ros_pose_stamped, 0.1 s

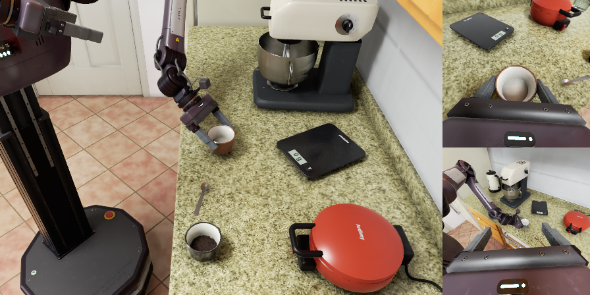R 319 58 442, 18 84 -51, 98 -18 6, 110. L 452 332 57, 78 13 -62, 16 -99 0, 83. Camera 962 -299 762, -46 57 -68, 77 64 2
right_pose: {position: {x: 0.3194, y: 0.0579, z: 0.4421}, orientation: {x: -0.658, y: -0.568, z: -0.395, w: 0.296}}
right_gripper: {position: 0.1100}
left_pose: {position: {x: 0.4521, y: 0.3324, z: 0.0567}, orientation: {x: -0.896, y: -0.074, z: -0.436, w: 0.036}}
left_gripper: {position: 0.0828}

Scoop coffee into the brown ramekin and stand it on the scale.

right_pose: {position: {x: 0.3199, y: 0.0576, z: 0.4420}, orientation: {x: -0.658, y: -0.568, z: -0.396, w: 0.296}}
left_pose: {position: {x: 0.4533, y: 0.2933, z: 0.0579}, orientation: {x: -0.898, y: -0.051, z: -0.437, w: 0.024}}
left_gripper: {position: 0.0700}
